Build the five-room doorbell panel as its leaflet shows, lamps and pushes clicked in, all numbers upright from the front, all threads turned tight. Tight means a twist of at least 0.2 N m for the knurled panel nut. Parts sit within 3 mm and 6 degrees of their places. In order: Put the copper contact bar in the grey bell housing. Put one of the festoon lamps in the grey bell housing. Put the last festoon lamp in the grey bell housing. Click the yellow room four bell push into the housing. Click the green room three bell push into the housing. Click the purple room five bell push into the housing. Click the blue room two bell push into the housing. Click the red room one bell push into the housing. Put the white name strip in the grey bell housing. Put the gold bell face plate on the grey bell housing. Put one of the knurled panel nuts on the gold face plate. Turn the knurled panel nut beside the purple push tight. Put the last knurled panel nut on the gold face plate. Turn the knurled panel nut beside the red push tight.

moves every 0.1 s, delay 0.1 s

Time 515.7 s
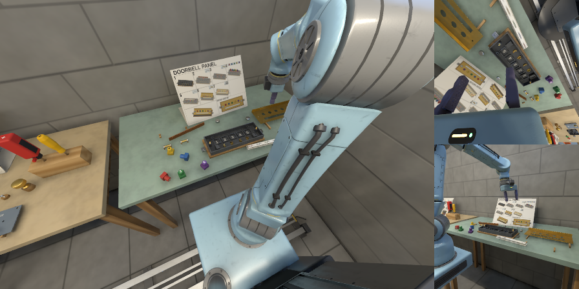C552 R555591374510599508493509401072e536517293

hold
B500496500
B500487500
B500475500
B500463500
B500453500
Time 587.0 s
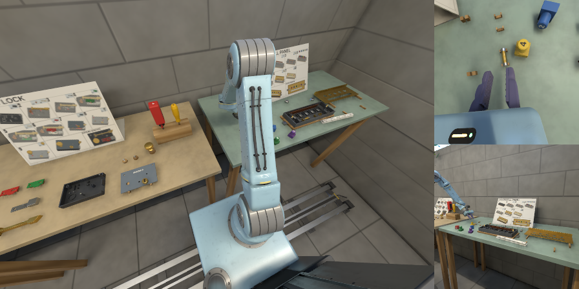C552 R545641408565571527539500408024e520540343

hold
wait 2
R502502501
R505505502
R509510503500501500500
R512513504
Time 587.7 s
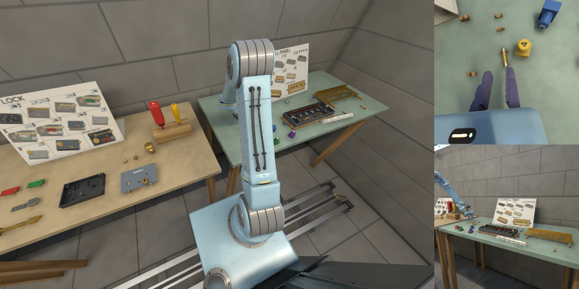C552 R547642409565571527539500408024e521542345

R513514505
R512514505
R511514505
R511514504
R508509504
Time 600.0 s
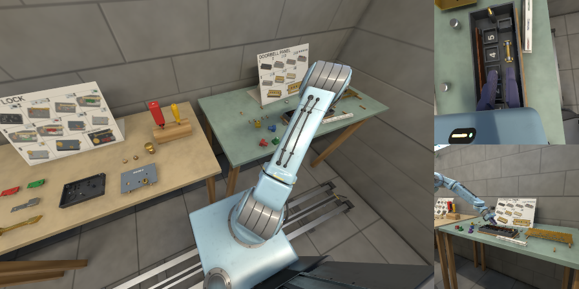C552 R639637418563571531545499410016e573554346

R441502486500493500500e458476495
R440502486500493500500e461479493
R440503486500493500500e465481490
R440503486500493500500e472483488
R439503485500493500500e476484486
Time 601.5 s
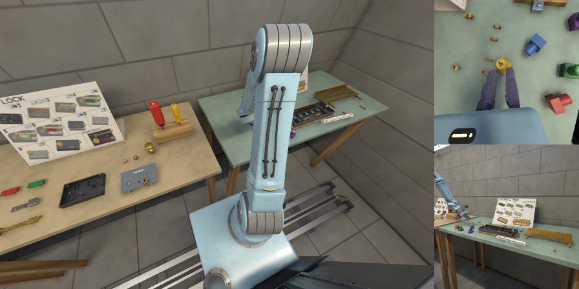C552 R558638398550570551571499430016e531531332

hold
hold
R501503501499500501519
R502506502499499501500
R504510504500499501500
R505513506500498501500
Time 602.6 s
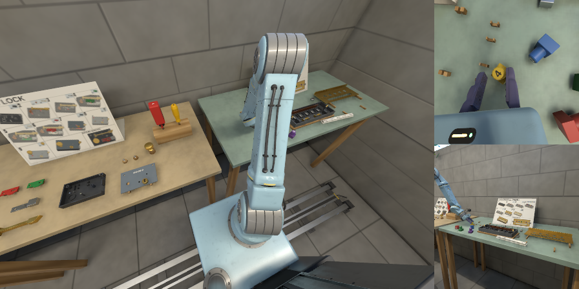C552 R562648402548572551573500432035e535537340

R500502502
R499500501
hold
hold
hold
R500500500500500500475
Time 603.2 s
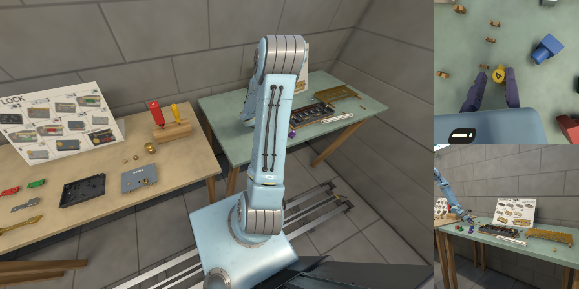C552 R562649403548572551573500432035e535538341

hold
hold
hold
hold
hold
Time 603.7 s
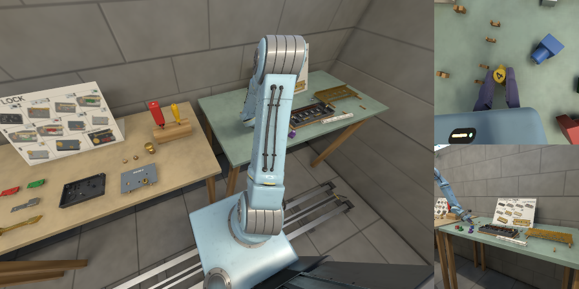C552 R562649403548572551573500432019e535538341

R500497500
R500493500
R500484500
R501475501
R507472502
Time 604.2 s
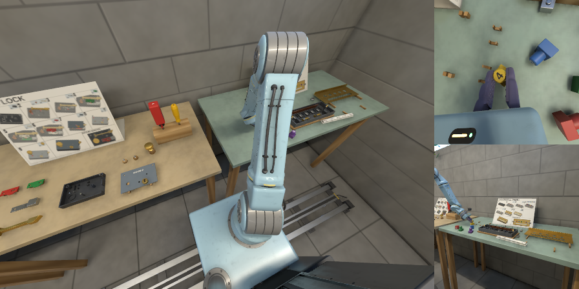C552 R562644403548572551573500432019e535536339

R517475505500498500500
R530484509500496500500
R543492514500495500500
R551498517500494500500
R555499517500494500500
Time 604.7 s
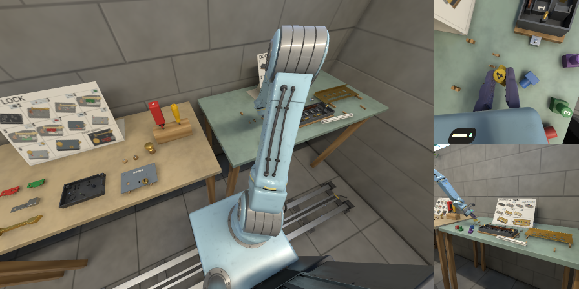C552 R578634408545572554577500436019e540532333

R556499517500494500500
R556499518500494500500
R555500518501493500500
R555500517501493500500
R557499517501494500500
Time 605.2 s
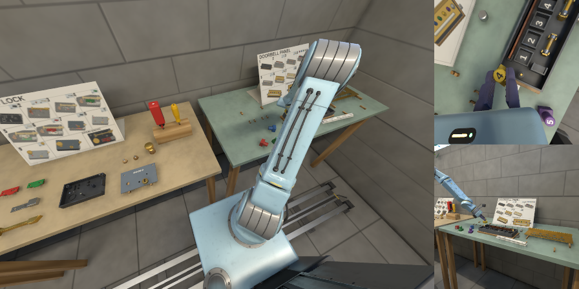C552 R608635418538572559584500446019e561539336

R556499518500494500500
R555500518500493500500
R556500518501493500500
R551500516501494500500
R546500515501495500500
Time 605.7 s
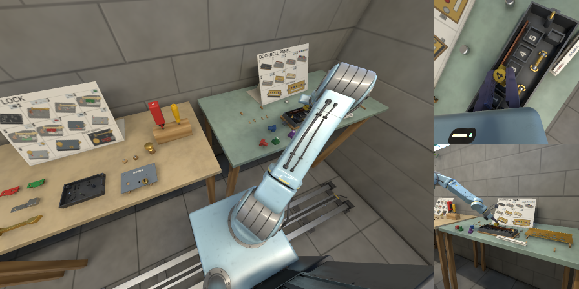C552 R642634429529572563591500457019e585556339

R534503512501496500500
R521509507
R509512504500499500500
R503511502
R501507500
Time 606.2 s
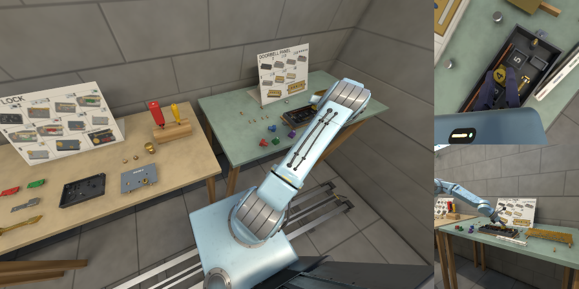C552 R653638433527572565592501461019e592566342

hold
hold
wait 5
R500501500
R499502500
R499503500
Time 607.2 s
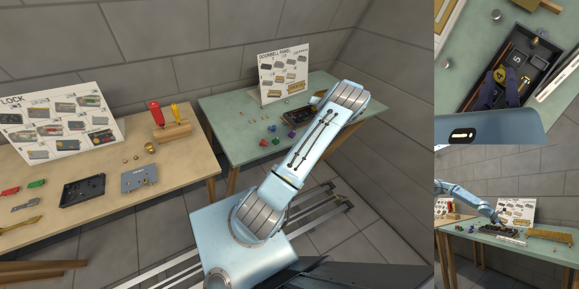C552 R653640433527571565592501461019e593567342

R499504500
R499505500
R499505501
R499503501
R499503500
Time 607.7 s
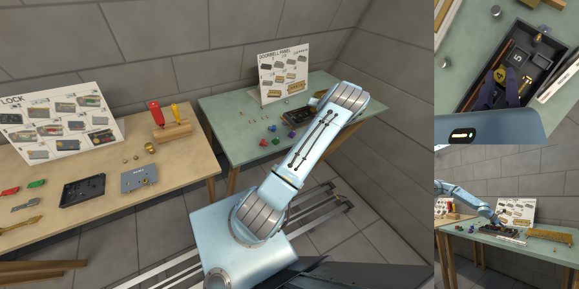C552 R652642433527571565592501461019e593568343

R500502499
R500503500
hold
R500502501
hold
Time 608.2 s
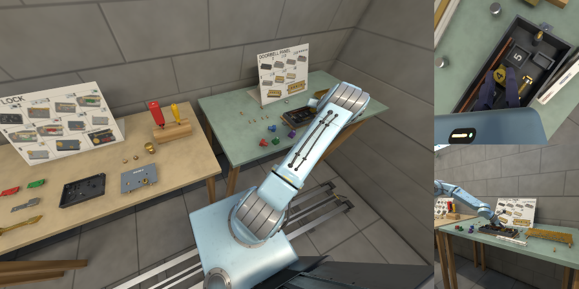C552 R652643433527571565592501461019e594569343

hold
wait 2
R499501500
R499504500
R500506501
R500507501
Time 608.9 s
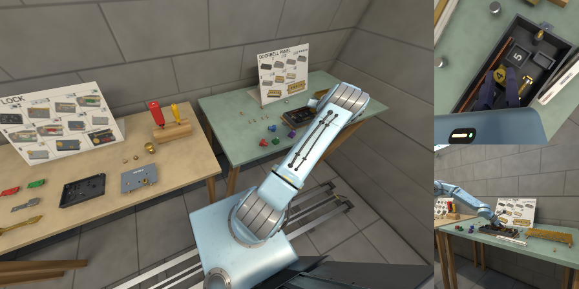C552 R652644433527571565592501461019e594569343

R499508501
R499509501
R499510501
hold
hold
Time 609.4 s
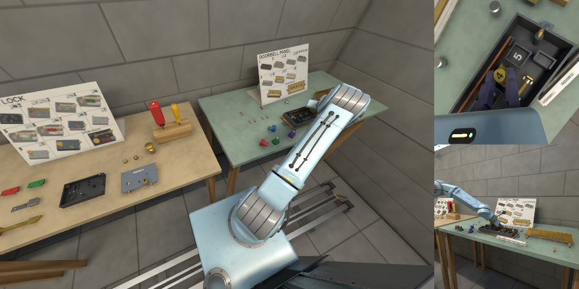C552 R652645433527571565592501461019e595569343

R499508501
R499506501
R500505501
R500503501
R500502501
R500501500
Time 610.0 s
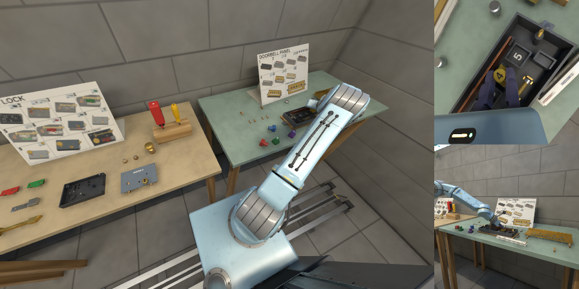C552 R652645433527571565592501461019e594569343

R500500500
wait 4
R500501500
R500502500
R500504500
R500507500
R500509500
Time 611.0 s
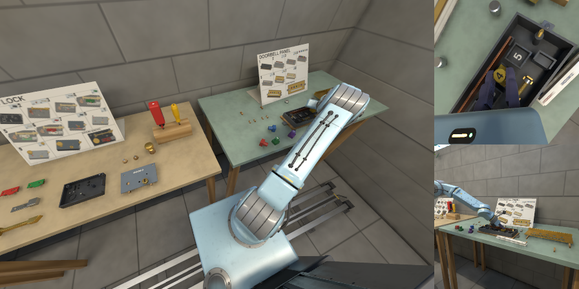C552 R652645433527571565592501461019e594569343

R500511500
R500512500
R500513501
hold
R500512501
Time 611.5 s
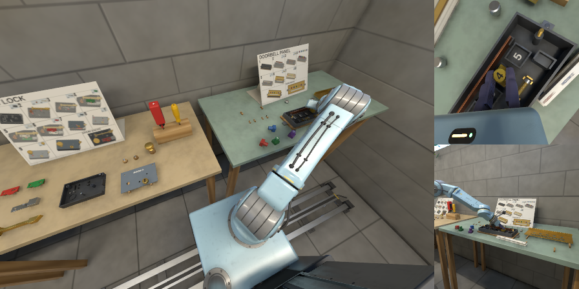C552 R652645433527571566592501461019e595570343

R500510501
R500507501
R500505500
R500502500
R500501500
R500500500
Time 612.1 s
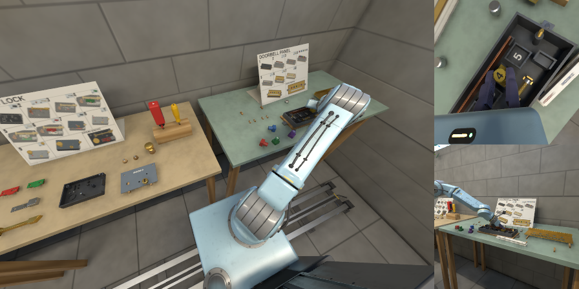C552 R652645433527571565592501461019e595569342

R500499500
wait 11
R500500500500500500500
hold
hold
hold
hold
hold
hold
hold
R500500500500500500510
R500500500500500500509
hold
hold
hold
hold
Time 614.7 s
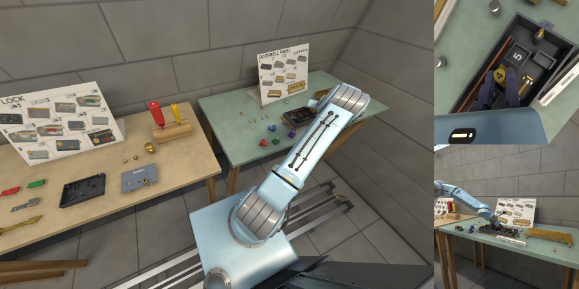C552 R652645433527571565592501461028e594569342

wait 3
R500499500
R501498500
R501497500
R501496500
R500489500
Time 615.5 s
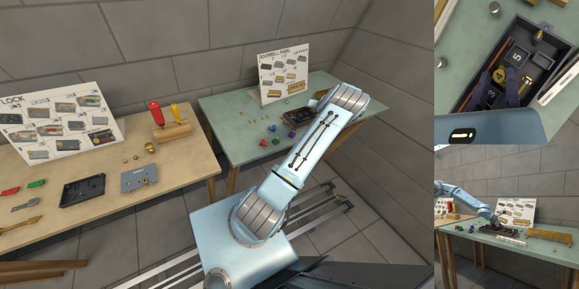C552 R652644433527571565592501461028e594569342

R497482498500501500500
R490483492500504500500
R481488486501508500500
R471495478501513500500
R464500472501516500500
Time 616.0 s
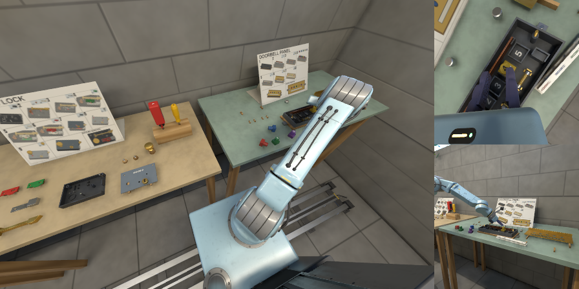C552 R648637429531571564590501456028e588560341

R458502466501519499500
R455502463501521499500
R452502462500521499500e450473502
R452503462500521499500e447478504
R452503462500521499500
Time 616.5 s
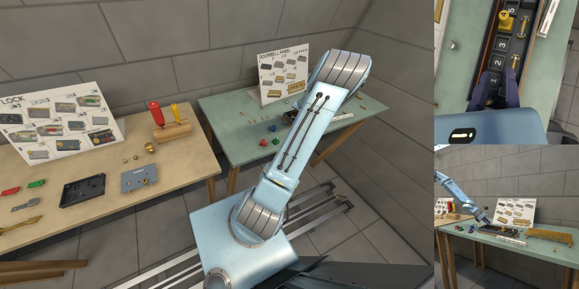C552 R625637411552569550569501428028e568543337

R452503462500521499500
R451502462500522498500
R451503462500522498500
R451503461500521499500
R451503461500521499500
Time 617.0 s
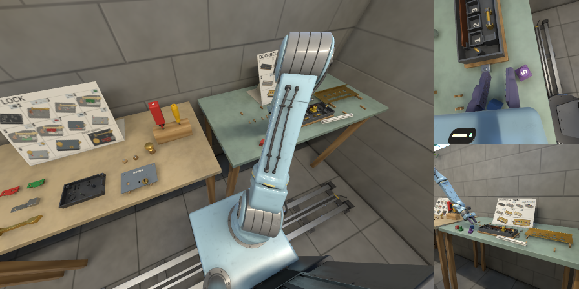C552 R598638390570567527536501407028e544535336

R453503464499520499500
R457503468499518499500
R469502476499514499500
R480502486499509500500
R491501494500505500500
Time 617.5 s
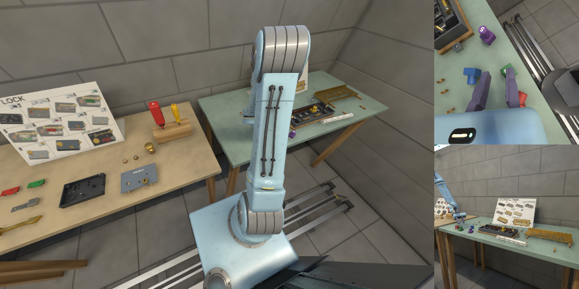C552 R576639371576565502503500400028e531533334

R497500498500502500500
hold
R500501501
hold
hold
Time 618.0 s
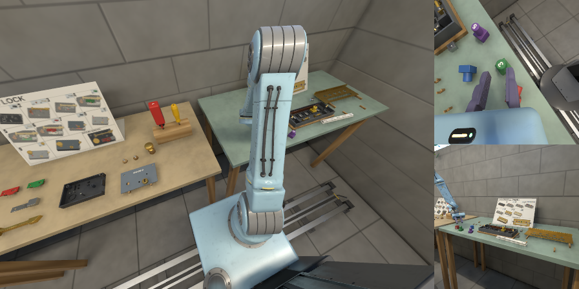C552 R573639370576565499499500400028e530533334

hold
R502502500500500500507
R504505500500500501500
R506509500500501501500e508505507
R508512500500501501500
R509514500
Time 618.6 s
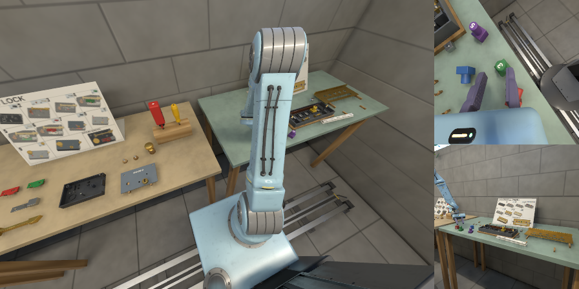C552 R575641370576566498498500400035e532534336

R509513500
R509511500
R507509500
R504506501
hold
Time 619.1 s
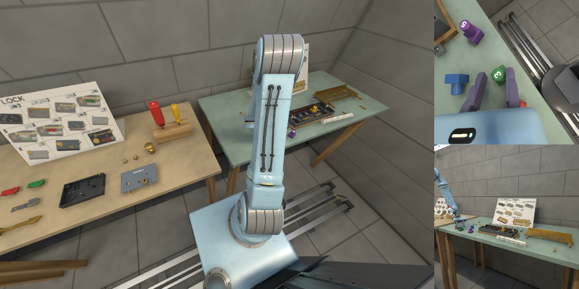C552 R579648370575566498498500400035e534538341

R500501501
R500500501
hold
hold
hold
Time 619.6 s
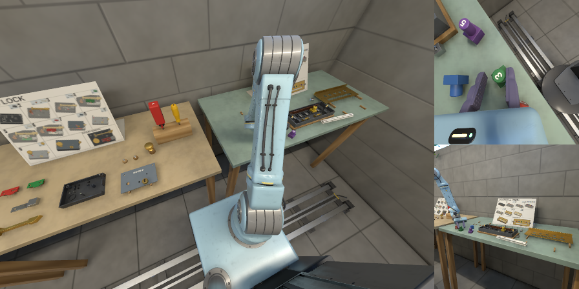C552 R580649370575566498498500400035e535539342

R500500501500500500475
hold
R500500500
hold
hold
hold
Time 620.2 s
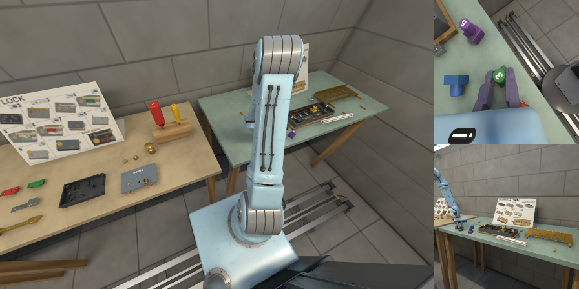C552 R580649370575566498498500400020e535539342

R500497500
R500493500
R500484500
R501475500
R505472504
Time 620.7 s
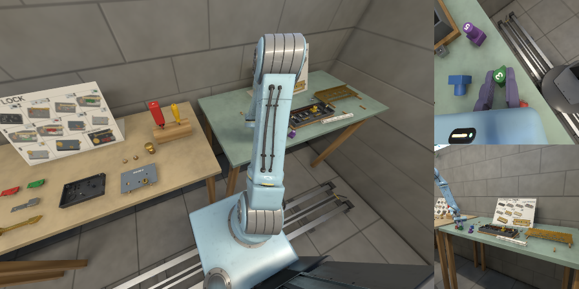C552 R580645370575566498498500400019e535536339

R513476511500501500500
R523483521500502500500
R533492530500502500500
R539498536500502500500
R542499538500502500500
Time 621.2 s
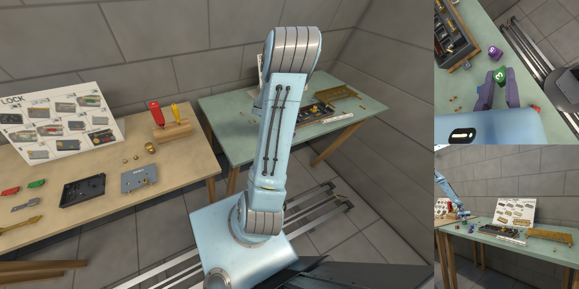C552 R589634379575566496496499400019e538534335

R543499539500502500500
R543500539500502500500
R544500540e527526522
R543500539501501500500e528528521
R543500539501502499500e527532522
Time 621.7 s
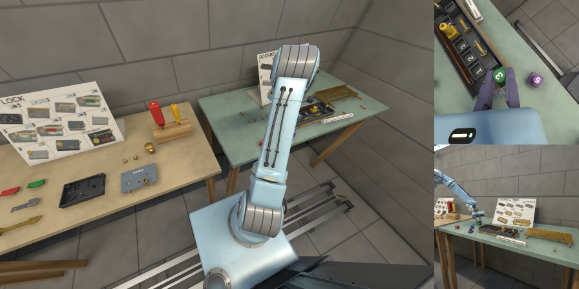C552 R613634401574567493492499400019e551546348

R542500539500502499500
R540500537500502500500
R536501533
R526504525501501500500
R516509516
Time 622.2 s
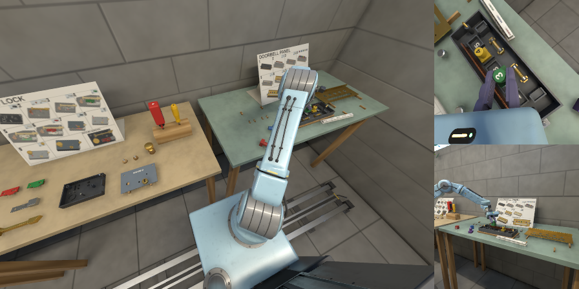C552 R635634421574567490487499401019e564566359

R507512508
R503511503
R501508501
R500503500
hold
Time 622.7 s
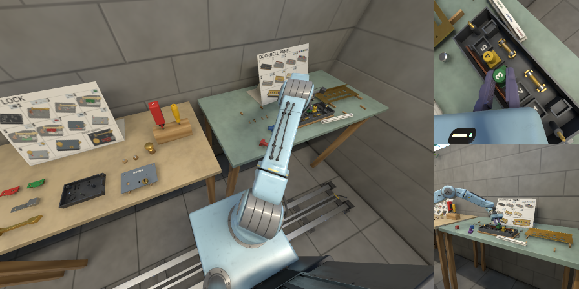C552 R640640425574567490487500401019e568575363

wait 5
R500501500
R500502500
R501503500
R501504500500500499500
R502505500
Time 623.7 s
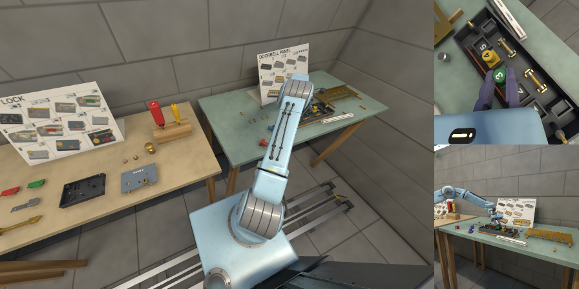C552 R640640426574567490487500401019e568575363

R501505500
R501504499
R500503499
R500503500
R500503500
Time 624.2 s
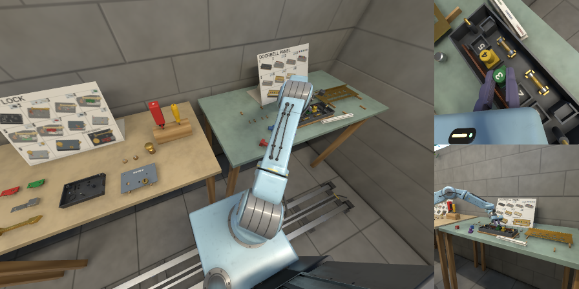C552 R640643425574566490487500401019e568576364

R500503500
hold
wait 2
R500500500
R500502500
R500504500
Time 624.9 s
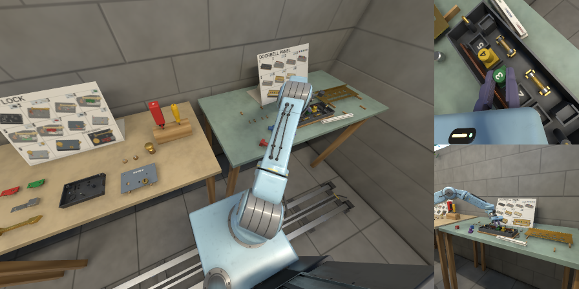C552 R640644425574566490487500401019e568577364

R500505500
R500506500
R500507500
R500508500
R500509500
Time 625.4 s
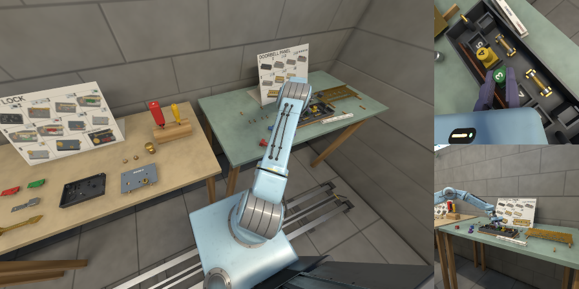C552 R641645426575566490487500401019e568578365

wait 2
R500506500
R500505500
R500503500
R500501500
R500500499
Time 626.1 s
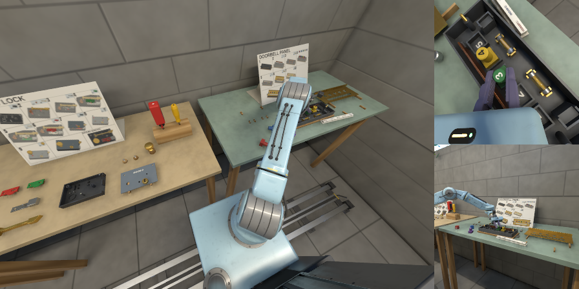C552 R640645425575566490487500401019e568578364

R500499499
R500498499
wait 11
R500497499
hold
hold
hold
hold
hold
hold
R500500500
hold
hold
hold
R500500500500500500510
R500500500500500500509
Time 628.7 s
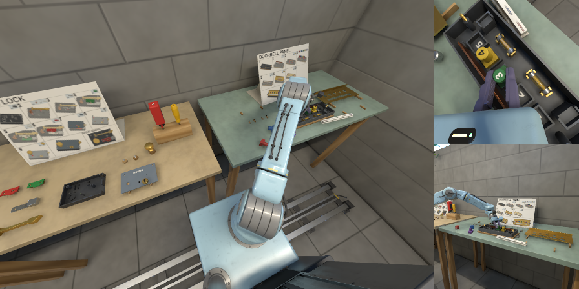C552 R640645425574566490487500401019e568578364

hold
hold
R500499500
R500498499
R500497499
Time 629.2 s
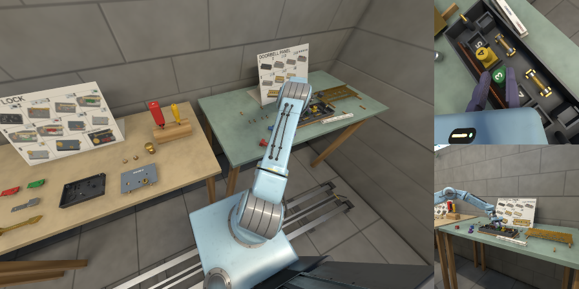C552 R640645425574566490487500401028e568577364

R500496499
R500493499
R500485500
R500482500
R499485500
